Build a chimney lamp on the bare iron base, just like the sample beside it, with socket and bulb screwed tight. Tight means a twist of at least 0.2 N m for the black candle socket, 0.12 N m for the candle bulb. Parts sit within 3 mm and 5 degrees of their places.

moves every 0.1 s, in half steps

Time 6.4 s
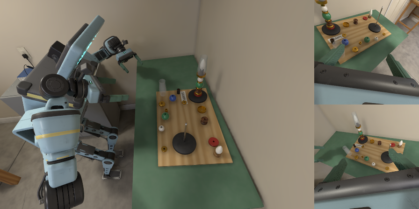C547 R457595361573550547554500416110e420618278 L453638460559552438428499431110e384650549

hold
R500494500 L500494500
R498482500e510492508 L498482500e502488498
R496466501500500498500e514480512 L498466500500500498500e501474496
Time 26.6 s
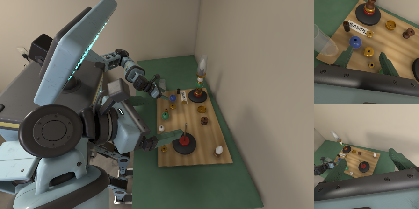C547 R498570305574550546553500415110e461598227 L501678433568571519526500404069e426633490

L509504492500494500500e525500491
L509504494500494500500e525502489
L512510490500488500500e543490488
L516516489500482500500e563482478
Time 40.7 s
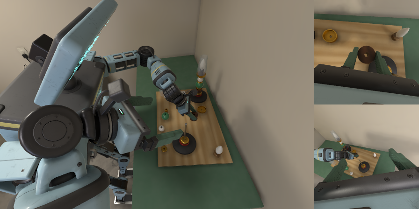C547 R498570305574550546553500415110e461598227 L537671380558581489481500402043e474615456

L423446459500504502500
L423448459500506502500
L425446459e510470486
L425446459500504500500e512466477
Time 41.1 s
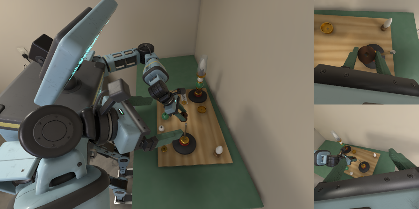C547 R498570305574550546553500415110e461598227 L520659371557581487478500402043e476610454

L432448460500504500500e514468475
L442454462500504502500
L469458465500504502500
L499462470500504500500
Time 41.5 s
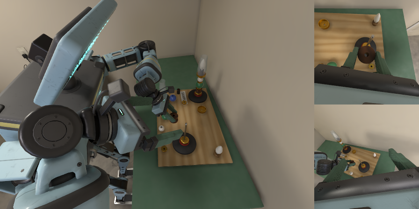C547 R498570305574550546553500415110e461598227 L509648363557581486475500403043e479604448

L520476476500504500500
L530484484
L521492492498502500500
hold
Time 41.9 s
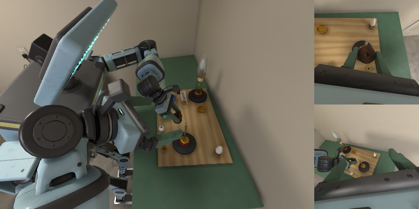C547 R498570305574550546553500415110e461598227 L513644359557581485473500404043e480602445

hold
hold
L521504494
L543508490
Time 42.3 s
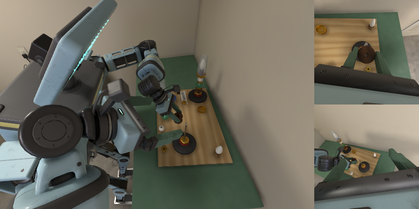C547 R498570305574550546553500415110e461598227 L515645359557581484473500404043e480602445

L548510487
L543508490
L525510493e503498491
L508512499e501498496
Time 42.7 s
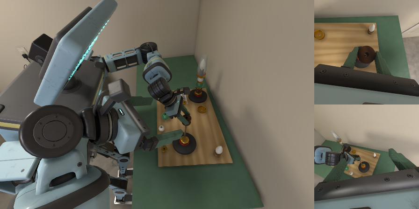C547 R498570305574550546553500415110e461598227 L524647357556581484473500404043e481603442

L500510500
L498514500
L500520502
L500530502
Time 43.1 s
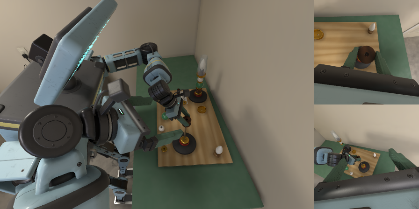C547 R498570305574550546553500415110e461598227 L524649357557581484473500404043e481605442

L500546500
L500562500
L500578500
L500584500
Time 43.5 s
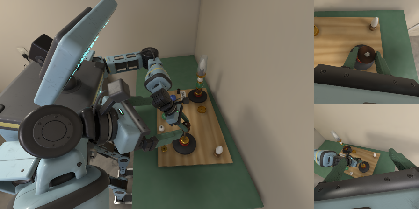C547 R498570305574550546553500415110e461598227 L524663357556581484473500404043e481613442

L500586500e497542494
L500584500
L500572500
L500558500
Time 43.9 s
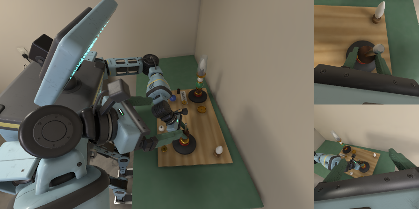C547 R498570305574550546553500415110e461598227 L523681357556581484473500404043e480623441

L500542500
L500528502502500500523
L500512500
L500502500500500500500
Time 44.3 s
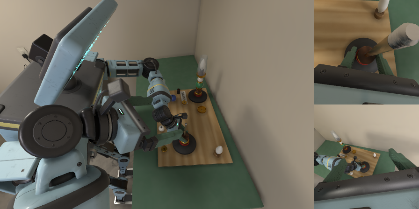C547 R498570305574550546553500415110e461598227 L524688357557581484473501404058e479627440

L500500500
hold
hold
L479490506
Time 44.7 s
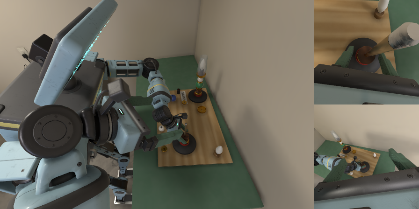C547 R498570305574550546553500415110e461598227 L523688357557581484473500404066e479627440

L455482512500502500500e496488521
L439482511500508500500e494486525
L430488505500514500497e492494526
L434502494500524500500e491500520
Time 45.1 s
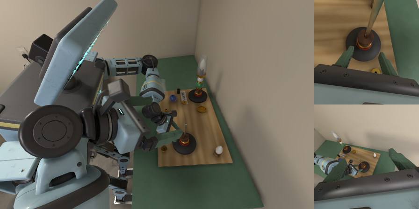C547 R498570305574550546553500415110e461598227 L509684359555581479465500406063e478625445

L446512483500530500496
L451518478500534502500
L451522478500536502500
L452520480500536500500
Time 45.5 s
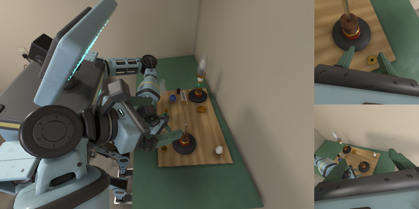C547 R498570305574550546553500415110e461598227 L498688354548581466442500419061e476626448

L454520480500534500497e499502504
L462514482500526500500e500498500
L475510488500518500500e500498500
L487506494500510500500
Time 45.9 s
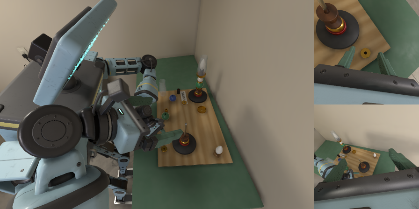C547 R498570305574550546553500415110e461598227 L491691351541581458428500430058e476626448

hold
hold
hold
L505520495
L510540490
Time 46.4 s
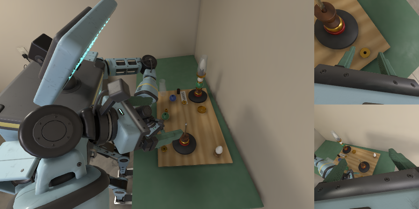C547 R498570305574550546553500415110e461598227 L491693350541581458428500431058e476627448

L510552490
L509550492e497528486
L505540495e498520490
L502526498e497514494
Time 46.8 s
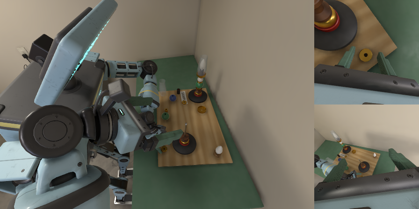C547 R498571305574550546553500415110e461598227 L493703348541581458428500431058e475634445

L500514500
hold
hold
L500500500500500500472
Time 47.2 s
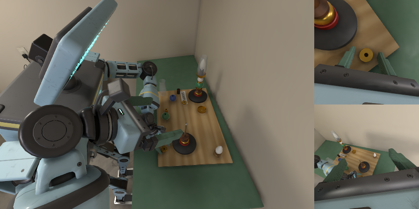C547 R498570305574550546553500415110e461598227 L493705348541581458428500431058e475635444

hold
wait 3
L500498500500500500494
hold
hold
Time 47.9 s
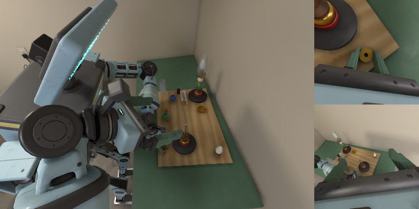C547 R498570305574550546553500415110e461598227 L493705348541581458428500431035e475635444

hold
L500478502
L502454502
L511432504500496500500e512456508
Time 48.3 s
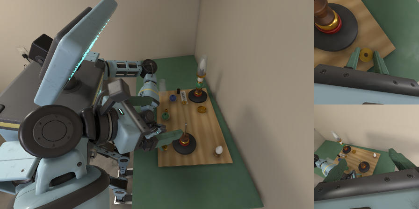C547 R498570305574550546553500415110e461598227 L493698349541581458428500430035e476632445

L518418507500492500500e514444508
L529412513500488500500e510440510
L538412518500484500500e508442513
L542412519500480500500e506444511
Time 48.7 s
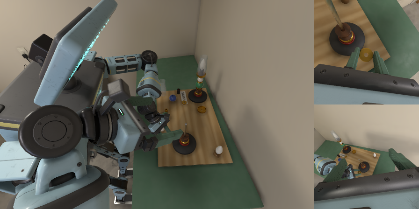C547 R498570305574550546553500415110e461598227 L499681352545581462435500424035e478619448

L544414520500480502500e504446509
L547412522500480500500e500444512
L545418522500480500500e499448508
L544418520500480500500e499450504
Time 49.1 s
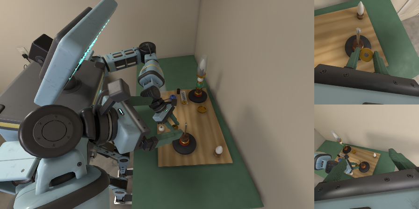C547 R498570305574550546553500415110e461598227 L510660357550581470449500414035e478607450

L540428517500482500500e498456502
L531442513500488500500
L520462511500492500500
L509482506
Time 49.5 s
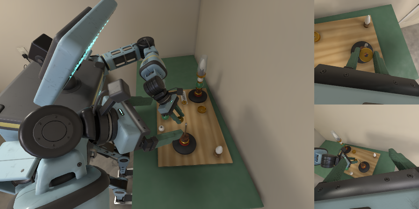C547 R498570305574550546553500415110e461598227 L516649360553581474456500410035e478600450

L504494501500498498500
hold
hold
L513504494
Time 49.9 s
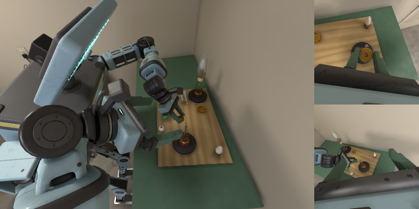C547 R498570305574550546553500415110e461598227 L517649360553581475457500410035e478600450

L528508487
L532510484
L528510487
L515508493
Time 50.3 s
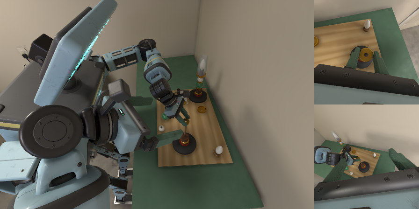C547 R498570305574550546553500415110e461598227 L523651357553581475456500410035e479602447

L506510499
L500512500
L500514500
L500520500
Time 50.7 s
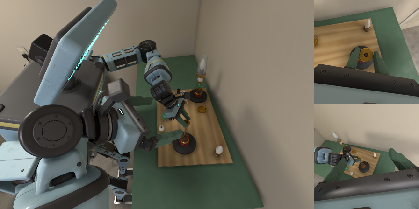C547 R498570305574550546553500415110e461598227 L523654357553581474457500410035e480603446

L500530500
L500548500e501520496
L498564500e501528496
L500576500e501542496
